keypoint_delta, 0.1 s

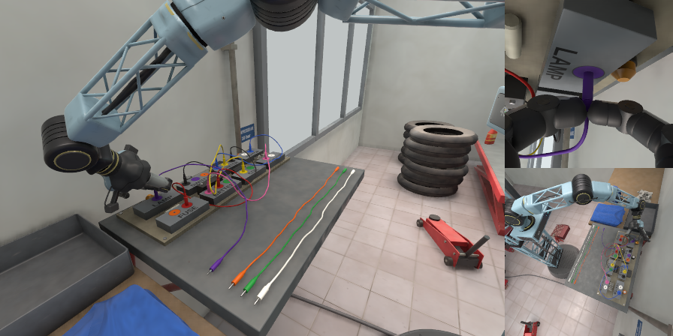R -297 312 621, 19 70 68, -96 0 26, 0, tips 0 -14 157, 30 102 173, 0 8 158, -30 109 169. Base. Camera 378, -2 39 92, 100 5 0

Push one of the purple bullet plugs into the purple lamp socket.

R500503499522500494479501506t500489502i500522485m500515503r500516487 B500500500
